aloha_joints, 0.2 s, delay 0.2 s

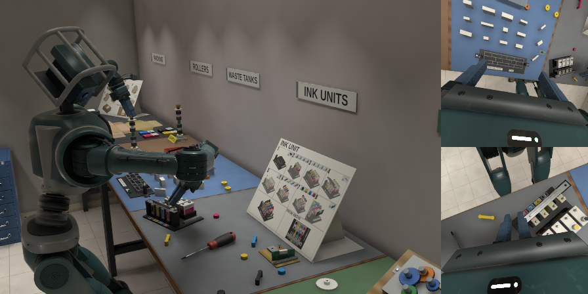R joints 89 43 -99 106 -56 89 -111, 318 -132 105, -59 17 -79, 17 98 8, 15. L joints -1 85 47 121 108 -111 35, 316 387 319, 33 -16 -93, -2 -99 16, 110. Torso joints 370. Base. Camera -112 -1585 703, 38 89 -27, 92 -40 -4
[-0.017, 1.475, 0.823, 2.116, 1.891, -1.932, 0.617, 1.00, 1.556, 0.744, -1.722, 1.854, -0.984, 1.558, -1.932, 0.13, 0.370, 0.000, 0.000, 0.000]

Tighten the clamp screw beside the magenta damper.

[-0.017, 1.474, 0.823, 2.117, 1.891, -1.932, 0.617, 1.00, 1.612, 0.627, -1.706, 2.007, -1.269, 1.612, -2.160, 0.13, 0.370, 0.000, 0.000, 0.000]
